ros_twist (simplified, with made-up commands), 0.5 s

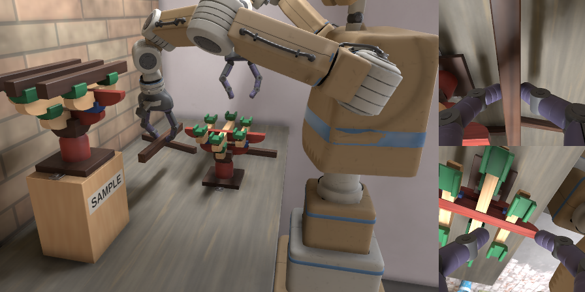R 308 -44 256, -10 24 -96, -94 -35 1, 45, tips 0 -31 146, 0 31 146. L 503 103 155, -1 -26 -97, 100 -5 0, 12, tips 0 14 145, 0 -14 146. Base. Camera 160 937 487, 20 -91 -37, -98 -22 1

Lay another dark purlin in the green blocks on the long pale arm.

right_twist: {linear: {x: 0.018, y: -0.131, z: -0.029}, angular: {x: 0.00, y: 0.00, z: 0.69}}
right_gripper: {position: 0.045}
right_thumb: {thumb_x: 0.000, thumb_y: 0.000, thumb_z: 0.000}
right_index: {index_x: 0.000, index_y: 0.000, index_z: 0.000}
left_twist: {linear: {x: -0.092, y: -0.035, z: 0.134}, angular: {x: 0.00, y: -0.01, z: 0.02}}
left_gripper: {position: 0.000}
left_thumb: {thumb_x: 0.000, thumb_y: 0.000, thumb_z: 0.000}
left_index: {index_x: 0.000, index_y: 0.000, index_z: 0.000}
cmd_vel: {linear: {x: 0.000, y: 0.000}, angular: {z: 0.000}}
